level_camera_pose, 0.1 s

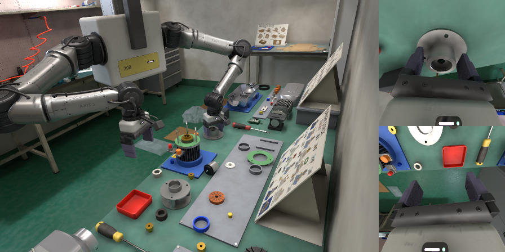R -198 403 686, 0 100 0, -39 0 -92, 94. L 78 611 1138, -4 100 9, -91 0 -41, 73. Base. Camera 637, -4 45 89, 100 8 0
R451601421500600500461500408094 L519653534496600509409500459073 B500500500

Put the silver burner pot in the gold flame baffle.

L520652535497600509409500459033
